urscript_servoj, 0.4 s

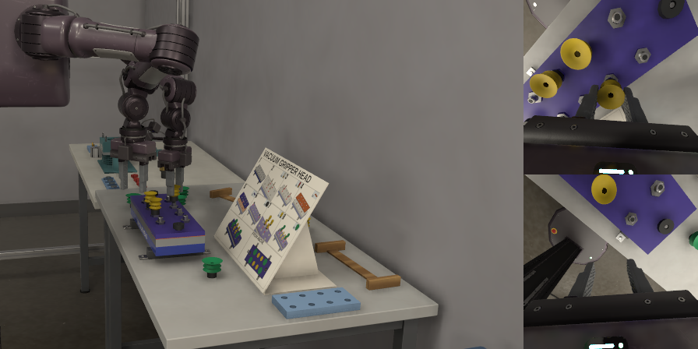R joints 88 37 -113 132 -73 -17 138, 286 -119 193, 0 0 -100, 71 -70 0, 47. L joints 80 15 -107 89 -71 -10 -61, 429 22 139, 0 0 -100, 71 71 0, 36. Torso joints 928. Base. Camera -5 -1803 640, 35 91 -23, 94 -35 4
servoj([1.5318, 0.6379, -1.9645, 2.2955, -1.2710, -0.3007, 2.4001]) # right
rq_move(146) # right
servoj([1.3909, 0.2592, -1.8610, 1.5577, -1.2311, -0.1770, -1.0614]) # left
rq_move(172) # left
set_torso([0.928])
set_base([0.000, 0.000, 0.0000])

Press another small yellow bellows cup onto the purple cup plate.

servoj([1.3724, 0.2542, -1.8735, 1.5380, -1.2101, -0.1880, -1.0764]) # left
rq_move(196) # left
set_base([0.000, 0.000, 0.0002])
